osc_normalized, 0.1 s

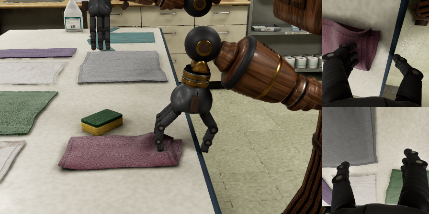R 699 -237 153, 0 0 -100, 0 100 0, 126, tips 0 -75 145, 23 74 147, 0 74 147, -23 74 147. L 492 297 23, 16 -1 -99, -99 3 -16, 86, tips 0 53 145, 23 -51 147, 0 -51 147, -23 -51 147. Camera 606 1095 433, -7 -93 -37, -100 8 -1

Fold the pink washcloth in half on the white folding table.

[0.000, 0.000, 0.000, 0.000, 0.000, 0.000, -1.00, 0.000, 0.000, 0.000, 0.000, 0.000, 0.000, 0.000, 0.000, 0.000, 0.000, 0.000, 0.000, 0.001, 0.001, -0.010, 0.000, 0.000, 0.000, -0.37, 0.000, 0.000, 0.000, 0.000, 0.000, 0.000, 0.000, 0.000, 0.000, 0.000, 0.000, 0.000]
